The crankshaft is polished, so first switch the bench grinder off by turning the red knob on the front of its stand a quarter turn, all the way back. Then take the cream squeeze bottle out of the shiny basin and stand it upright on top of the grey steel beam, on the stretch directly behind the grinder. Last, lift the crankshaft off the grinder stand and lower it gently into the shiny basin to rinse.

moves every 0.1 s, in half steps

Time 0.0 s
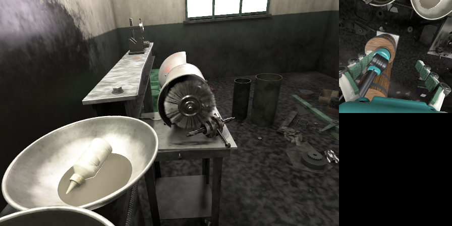C527 R529498302500600500499500600116

R500498500
hold
hold
R503498499
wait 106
R504514514496504501500
R507532532491510501500
R510550549488516505500
R511562560486518506500
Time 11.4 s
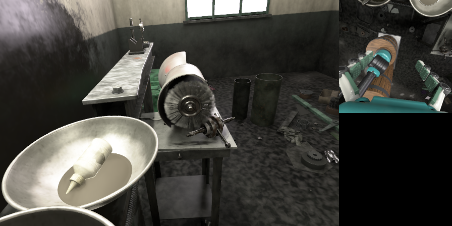C527 R530504308498600494506506600116

R511572571485520508500
R512576577485522508500
R513576579484524510500
R512576581486524510494
R512576581488524511500
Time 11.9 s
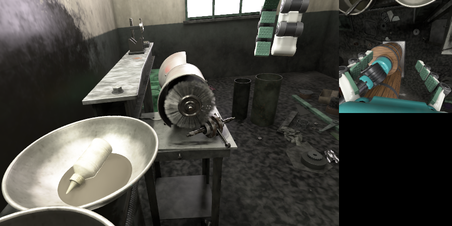C527 R533525328486597480524523594116

R514576582488524511489
R517574581490524512500
R519574579490522512484
R519576579489522513500
R522576578489524513493
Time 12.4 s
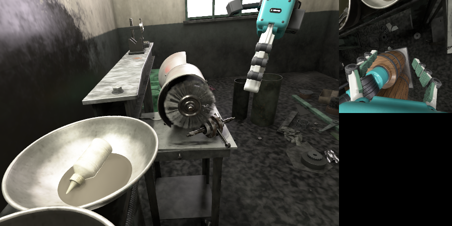C527 R538546350469591473540538584100

R522576576489524513500
R525576575489522513493
R527576575489522513500
R528578572489522513493
R528578572491524514500
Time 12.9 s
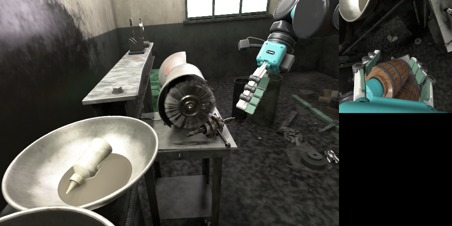C527 R544565369452583472549552570087

R528576572491524514493
R527576574489522515500
R529576574489522515494
R529576574489522515500
R529574574489522515494
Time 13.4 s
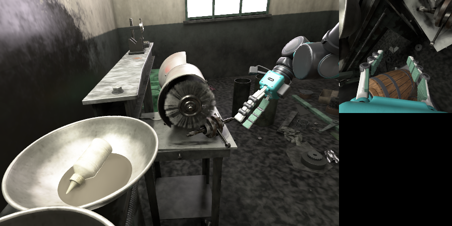C527 R551587389435572476553566553072

R531574575488520517500
R531574575490520518494
R533574575488520517500
R533572575488520517495
R536572574488520517500
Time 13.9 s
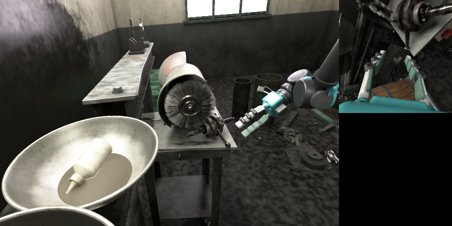C527 R559608409419556482548580535060

R536574572488518517495
R539576569488518519500
R540578567488518519492
R539582563488518519500
R538584558488518519500
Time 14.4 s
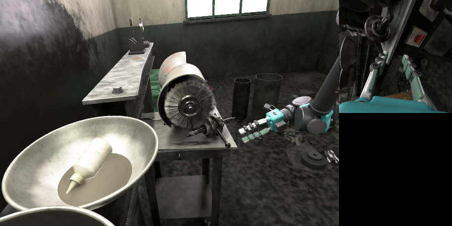C527 R570631430407537492536592515044

R533584550489518522500
R526580544489516522500
R510570535488512517500
R497558524491510514500
R481538513495506509500
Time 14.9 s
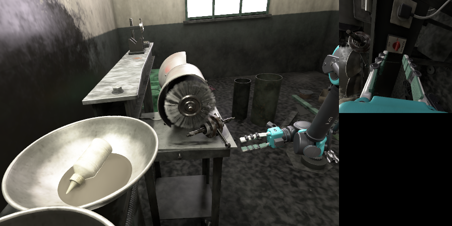C527 R575652441402519502519598502044

R475520507496504505500
R481506500
hold
hold
hold
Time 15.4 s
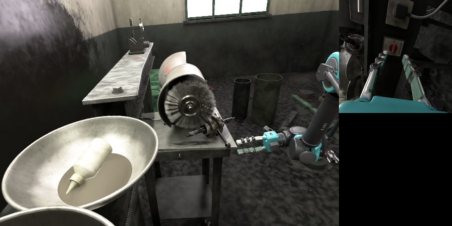C527 R571655442402517503517599500044

hold
hold
R501494498
hold
hold
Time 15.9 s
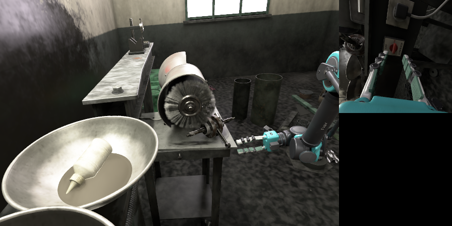C527 R571654442402517503517599500044

hold
hold
hold
R481498500500500500492
R462500501
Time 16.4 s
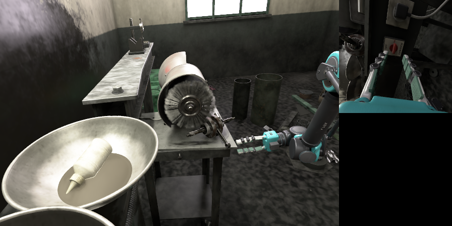C527 R570654442402517503517599500044

R451500502
R454500500
R460500500
R471500499
R485500500
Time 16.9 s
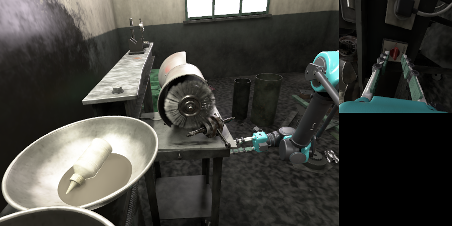C527 R559655442402517503517598500036

R496498499
hold
R501496498502500501464
hold
hold
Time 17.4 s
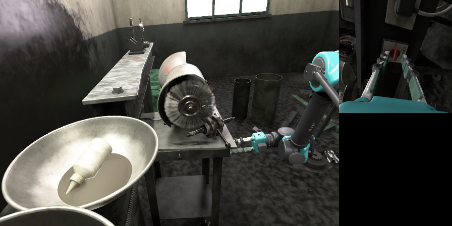C527 R558655442402517503517599500036

hold
hold
hold
hold
hold
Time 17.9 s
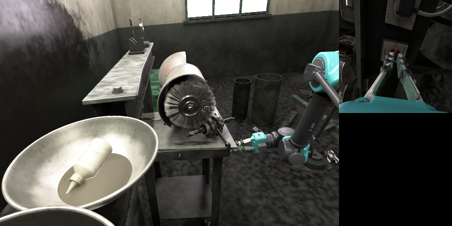C527 R558656442402517503517599500010

hold
hold
hold
R500496500526496498500
R500496500555490498500
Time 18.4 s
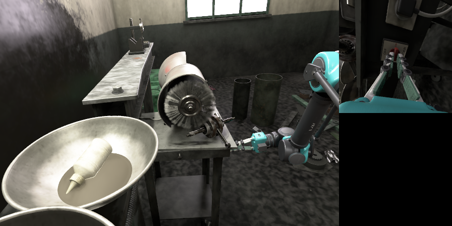C527 R558656442402517504518598507010

R500496500580484498500
R500496500597480497500
R500494500604480497500
R501494498603482499500
R499494497601482498500
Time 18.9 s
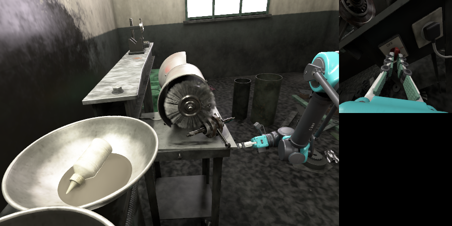C527 R559656443402518503513558580010

R499492497595484498500
R499492497582484498500
R499492496568486498500
R497492495540492500500
hold
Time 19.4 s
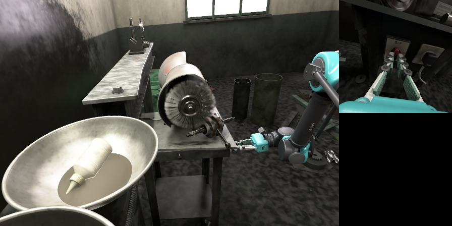C527 R559656443402518504503498600010

hold
hold
R501496498500500500500
hold
hold
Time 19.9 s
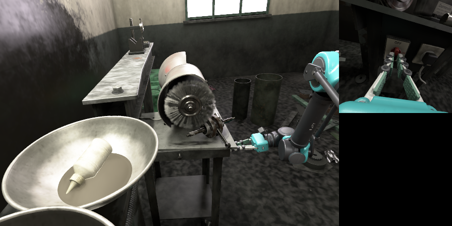C527 R559656443402518504504498600010

hold
R501498498500500500500
hold
hold
hold
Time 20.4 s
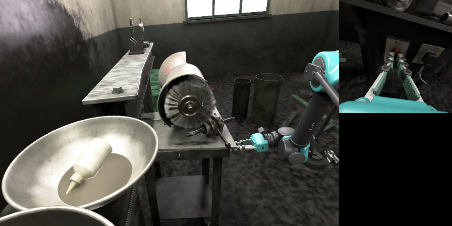C527 R559656443402518504504499600010

hold
R501498498502500501524
hold
hold
hold
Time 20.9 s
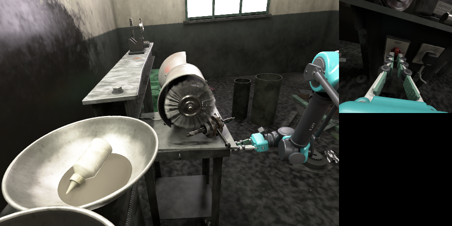C527 R559656443402518504504499600012

hold
R500496500
hold
hold
hold
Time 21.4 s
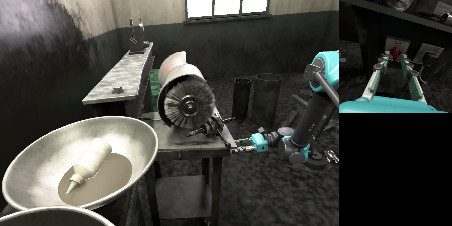C527 R559656443402518504504498600034

hold
hold
hold
R520486498506498500500
R540472498508498496500
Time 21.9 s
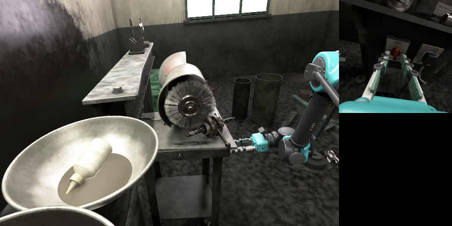C527 R560655443402518504503496600034

R554452500504502489500
R558434501500506481500
R554416496498508472500
R541404490501510465500
R526402479501508463500
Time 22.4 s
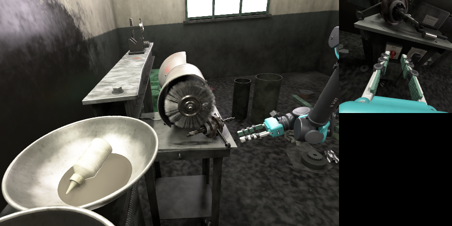C527 R573640443406534508506495600034

R515404467499506462500
R501410456500504460500
R491416447502502461500
R479420439502500461500
R470424436502496461500
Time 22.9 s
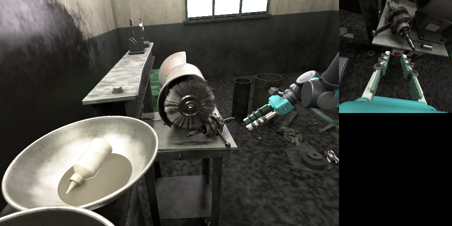C527 R574614430427568511507491599034

R456428434503492463500
R446432433505490464505
R437436434504488466500
R430438436505486470510
R422442440505482472500
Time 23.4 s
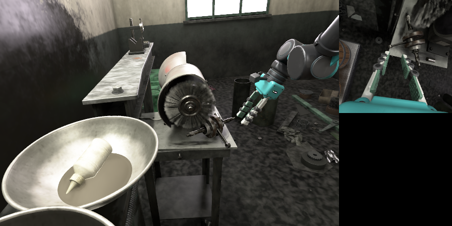C527 R559597413453588508494488599039

R417444443506482475508
R416448447505482476500
R416448448507480479504
R414450448507480479500
R414450448508480480505
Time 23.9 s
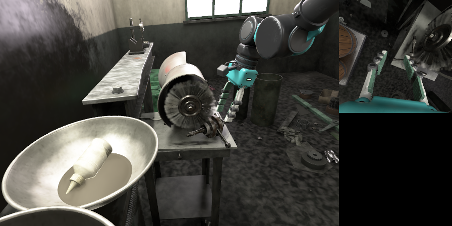C527 R538584401472596506475486596051

R414450446508478482500
R416450447508478482505
R417450445510480482500
R415450444510480482505
R415450444510480480500
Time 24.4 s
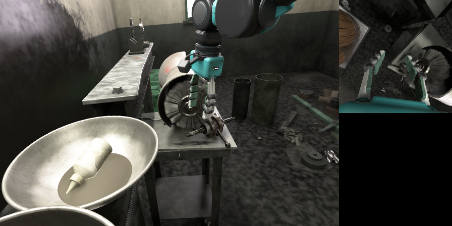C527 R515571386489599511455486588062

R415454444512478481505
R413458443514478481500
R413460443514478481510
R409466444516478482500
R406472445518478483500
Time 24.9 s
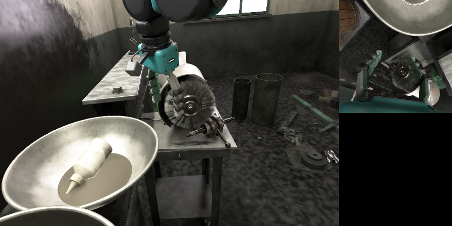C527 R489559371507597525434486573080

R406482445518478483500
R406488445520478483500
R405496443520478483500
R405504441519478485500
R408512440519478487500
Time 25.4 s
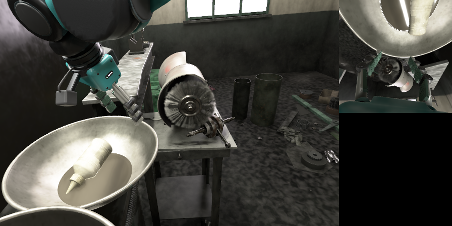C527 R465557357515589542419486558080

R410518438521478488500
R420526439518480489500
R429534444518484491500
R446540458514488494500
R459542470510490495500
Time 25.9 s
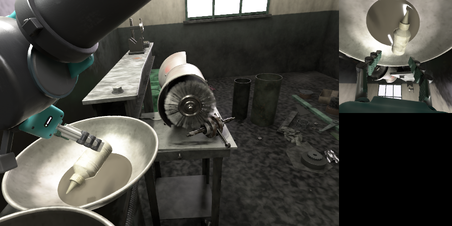C527 R442566341515577561409487539080

R479538487505492497500
R492532498
R499518502
R502504501500500500500
hold
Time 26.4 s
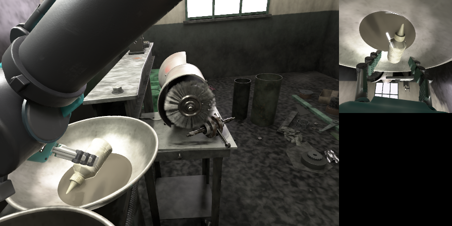C527 R439573340514576564407487535080

R503496499
hold
hold
hold
hold
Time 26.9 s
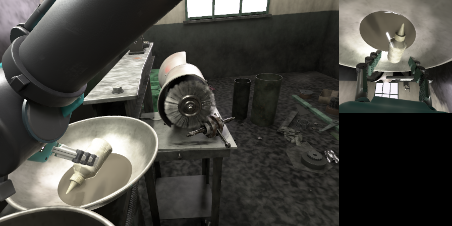C527 R439573340514576564407488535080

hold
hold
hold
hold
hold
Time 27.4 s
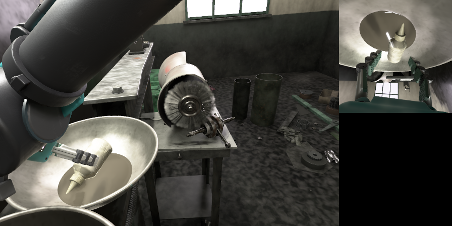C527 R439573340514576564407488535080

hold
hold
hold
hold
hold
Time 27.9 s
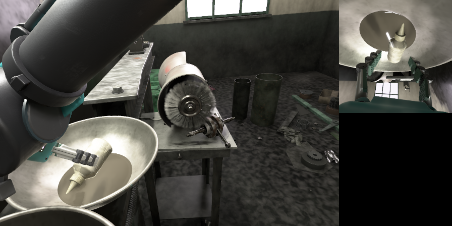C527 R439573340514576564407488535080

hold
hold
hold
hold
hold
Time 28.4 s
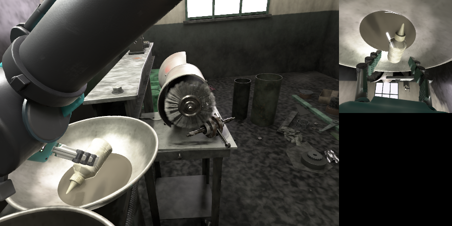C527 R439573340514576564407488535080

hold
hold
hold
hold
hold
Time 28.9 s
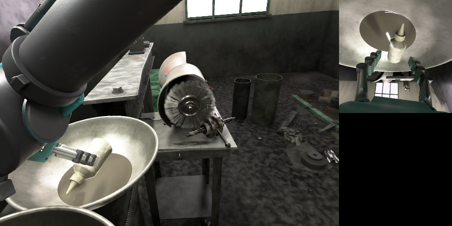C527 R439573340514576564407488535080

hold
hold
hold
hold
hold
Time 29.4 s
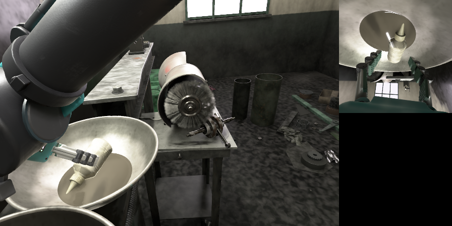C527 R439573340514576564407488535080

hold
hold
hold
R503510509
R504524522500498500500
